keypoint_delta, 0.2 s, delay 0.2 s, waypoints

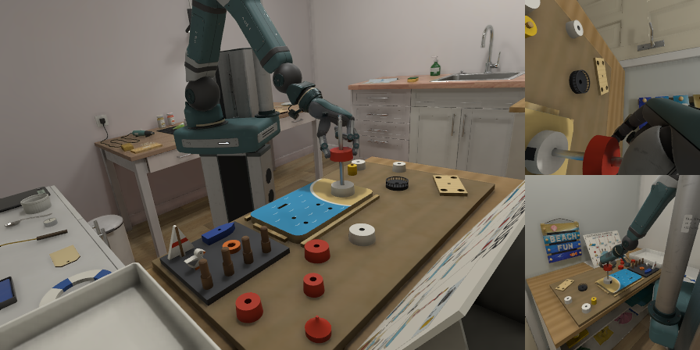R 165 235 754, -3 82 -57, 100 0 -6, 31, tips 15 15 124, 15 77 125, 6 45 63. Base. Camera 1239, -4 34 94, 99 12 0

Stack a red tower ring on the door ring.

R499566500517501498488501500t501515498i501486498m500500500 B500500500
